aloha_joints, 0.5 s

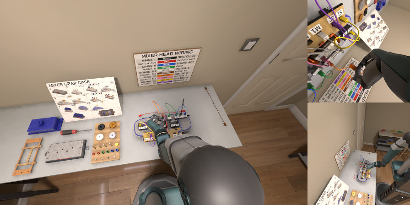R joints -97 35 133 -56 -84, 26 542 211, 51 79 -36, -86 49 -15, 0, tips 18 40 107, 19 52 109, 7 45 62. Torso joints 738. Base. Head 82 58. Camera -49 241 855, 7 52 -85, 99 -14 0
[-1.694, 0.614, 2.327, -0.986, -1.469, 0.00, 0.018, 0.040, 0.107, 0.019, 0.052, 0.109, 0.007, 0.045, 0.062, 0.738, 0.000, 0.000, 0.000, 1.432, 1.014]

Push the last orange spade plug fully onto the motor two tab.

[-1.688, 0.615, 2.327, -0.986, -1.470, 0.00, 0.019, 0.055, 0.097, 0.022, 0.037, 0.098, 0.007, 0.045, 0.062, 0.738, -0.131, 0.016, -0.243, 1.431, 1.014]
